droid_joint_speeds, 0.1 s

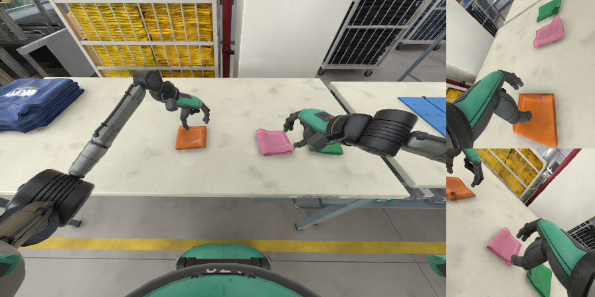R joints 50 87 -54 139 39 -47 56, 453 -218 940, 25 7 -97, 93 25 26, 42, tips 15 18 124, 24 75 126, 6 76 125, -10 40 66, -22 39 59. L joints 50 28 -33 90 61 -78 -23, 567 104 888, 0 -1 -100, -55 83 0, 63, tips 15 -8 124, 24 -86 126, 6 -86 125, -10 -40 66, -22 -40 60. Torso joints 239. Base. Head 0 45. Camera 137 0 1283, 61 0 -79, 0 -100 0

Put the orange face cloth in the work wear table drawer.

[0.00, 0.00, 0.00, 0.00, 0.00, 0.00, 0.00, 0.56, 0.000, 0.000, 0.000, 0.000, 0.000, 0.000, 0.000, 0.000, 0.000, 0.000, 0.000, 0.000, 0.000, 0.000, 0.000, -0.12, 0.09, 0.02, 0.29, -0.41, 0.04, 0.71, 0.34, 0.000, 0.000, 0.000, 0.000, 0.000, 0.000, 0.000, 0.000, 0.000, 0.000, 0.000, 0.000, 0.000, 0.000, 0.000, 0.000, 0.000, 0.000, 0.00, 0.00, 0.00]
